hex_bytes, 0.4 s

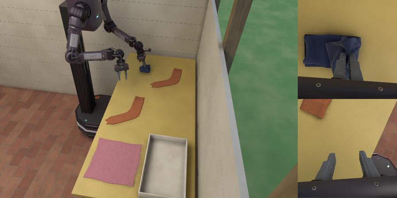R -183 1150 1501, 9 96 -28, -95 0 -32, 45. L -3 1212 1787, 29 96 -6, -11 -3 -99, 6. Base. Camera 1280, 2 68 74, 100 -3 0

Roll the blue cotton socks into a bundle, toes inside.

80380380580080080096B7B97148C67547F3772AF9800800800
